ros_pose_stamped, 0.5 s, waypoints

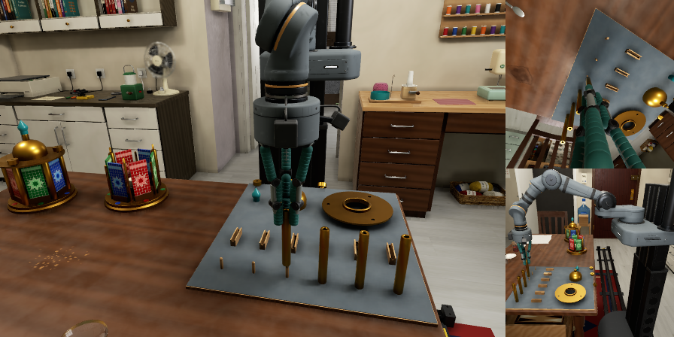R 670 -22 139, 0 0 -100, -51 -86 0, 14. Base. Camera 1176 -21 430, -92 -10 -37, -9 100 -4
pose: {position: {x: 0.6698, y: -0.0219, z: 0.1390}, orientation: {x: -0.965, y: 0.262, z: -0.002, w: 0.000}}
gripper: {position: 0.0139}
base: {forward: 0.0000, left: 0.0000, turn_left: 0.000}

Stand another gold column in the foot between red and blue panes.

pose: {position: {x: 0.6314, y: -0.0816, z: 0.2313}, orientation: {x: -0.970, y: 0.245, z: 0.000, w: 0.000}}
gripper: {position: 0.0001}
base: {forward: 0.0000, left: -0.0002, turn_left: 0.000}
